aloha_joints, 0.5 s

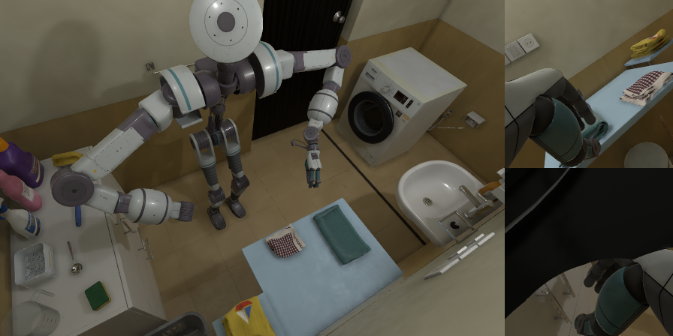R joints 83 74 -128 125 -105 97 89, 150 -507 826, -15 -69 -71, -98 21 0, 47, tips 21 24 153, 30 92 154, 6 92 155. L joints 27 85 -62 133 -50 -28 113, 467 265 912, 46 -25 -85, -76 39 -52, 24, tips 21 -36 153, 30 -80 154, 6 -81 154. Torso joints 535. Base. Camera 851 -450 2055, -45 36 -82, 55 83 6
[0.471, 1.481, -1.074, 2.321, -0.880, -0.488, 1.973, 0.20, 0.021, -0.036, 0.153, 0.030, -0.080, 0.154, 0.006, -0.081, 0.154, 1.452, 1.296, -2.229, 2.187, -1.829, 1.696, 1.552, 0.40, 0.021, 0.024, 0.153, 0.030, 0.092, 0.154, 0.006, 0.092, 0.155, 0.535, 0.000, 0.000, 0.000]

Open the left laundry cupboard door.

[0.472, 1.483, -1.073, 2.322, -0.879, -0.489, 1.973, 0.20, 0.021, -0.036, 0.153, 0.030, -0.081, 0.154, 0.006, -0.081, 0.154, 1.360, 1.355, -2.205, 2.169, -1.938, 1.635, 1.464, 0.42, 0.021, 0.023, 0.153, 0.030, 0.093, 0.154, 0.006, 0.093, 0.154, 0.534, 0.000, 0.000, 0.000]
